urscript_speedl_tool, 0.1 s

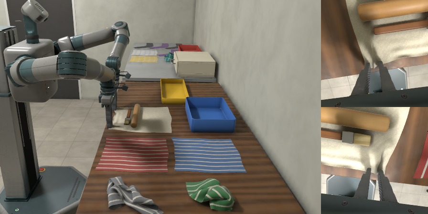R -242 663 1395, 1 100 0, 0 0 -100, 20. L -250 663 1628, 0 100 0, 0 0 -100, 22. Base. Camera 676, 1 37 93, 100 -2 0

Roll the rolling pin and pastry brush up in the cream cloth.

speedl(in_tool([0.000, 0.000, 0.000, 0.00, 0.00, 0.00]), a=5) # right
rq_move(221) # right
speedl(in_tool([-0.003, -0.001, 0.000, 0.00, 0.00, 0.00]), a=5) # left
rq_move(217) # left
set_base([0.000, 0.000, 0.00])
